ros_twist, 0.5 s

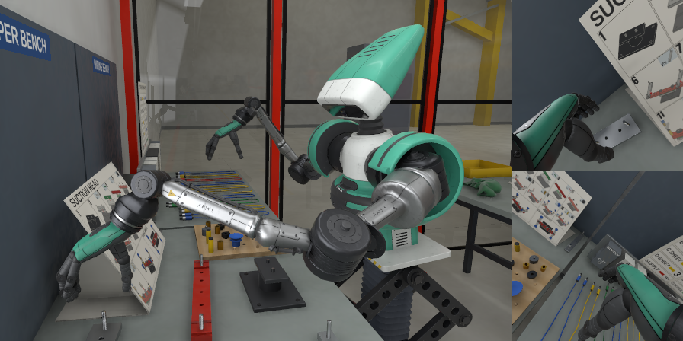R 377 -480 224, 0 0 -100, 100 0 0, 96, tips 15 -12 123, 21 106 124, 4 106 125, -13 107 122, -28 104 102. L 699 231 109, -1 0 -100, -100 6 1, 74, tips 15 -2 125, 21 -91 125, 4 -91 125, -12 -92 122, -27 -93 108. Base. Camera 555 920 463, -20 -96 -20, -98 21 1

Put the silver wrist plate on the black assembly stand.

right_twist: {linear: {x: 0.000, y: 0.000, z: 0.000}, angular: {x: 0.00, y: 0.00, z: 0.00}}
right_gripper: {position: 0.096}
right_thumb: {thumb_x: 0.000, thumb_y: 0.000, thumb_z: 0.000}
right_index: {index_x: 0.000, index_y: 0.000, index_z: 0.000}
right_middle: {middle_x: 0.000, middle_y: 0.000, middle_z: 0.000}
right_ring: {ring_x: 0.000, ring_y: 0.000, ring_z: 0.000}
right_little: {little_x: 0.000, little_y: 0.000, little_z: 0.000}
left_twist: {linear: {x: 0.024, y: 0.034, z: -0.148}, angular: {x: 0.01, y: 0.00, z: -0.02}}
left_gripper: {position: 0.075}
left_thumb: {thumb_x: 0.000, thumb_y: 0.000, thumb_z: 0.000}
left_index: {index_x: 0.000, index_y: 0.000, index_z: 0.000}
left_middle: {middle_x: 0.000, middle_y: 0.000, middle_z: 0.000}
left_ring: {ring_x: 0.000, ring_y: 0.000, ring_z: 0.000}
left_little: {little_x: 0.000, little_y: 0.000, little_z: 0.000}
cmd_vel: {linear: {x: 0.000, y: 0.000}, angular: {z: 0.000}}
